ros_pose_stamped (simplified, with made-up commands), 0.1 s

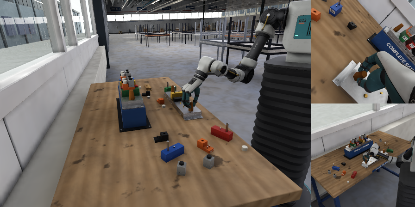R 543 -320 943, 0 1 -100, 96 -28 0, 14, tips 15 32 124, 24 61 125, 7 62 125, -10 41 57, -22 41 51. Base. Camera 1292 241 1327, -62 -69 -37, -73 68 -4
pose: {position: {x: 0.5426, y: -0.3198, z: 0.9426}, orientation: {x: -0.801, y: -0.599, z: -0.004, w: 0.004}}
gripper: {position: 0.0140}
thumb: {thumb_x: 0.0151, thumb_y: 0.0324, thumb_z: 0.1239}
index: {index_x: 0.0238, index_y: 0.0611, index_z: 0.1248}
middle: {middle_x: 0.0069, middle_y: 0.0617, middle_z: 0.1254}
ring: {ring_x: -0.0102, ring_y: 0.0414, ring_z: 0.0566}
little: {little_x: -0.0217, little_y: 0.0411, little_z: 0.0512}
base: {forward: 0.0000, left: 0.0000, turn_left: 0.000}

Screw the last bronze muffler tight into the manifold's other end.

pose: {position: {x: 0.5423, y: -0.3199, z: 0.9430}, orientation: {x: -0.925, y: -0.379, z: -0.003, w: -0.001}}
gripper: {position: 0.0003}
thumb: {thumb_x: 0.0169, thumb_y: 0.0533, thumb_z: 0.1160}
index: {index_x: 0.0218, index_y: 0.0512, index_z: 0.1212}
middle: {middle_x: 0.0057, middle_y: 0.0496, middle_z: 0.1203}
ring: {ring_x: -0.0102, ring_y: 0.0430, ring_z: 0.0560}
little: {little_x: -0.0215, little_y: 0.0418, little_z: 0.0506}
base: {forward: -0.0001, left: -0.0001, turn_left: 0.000}
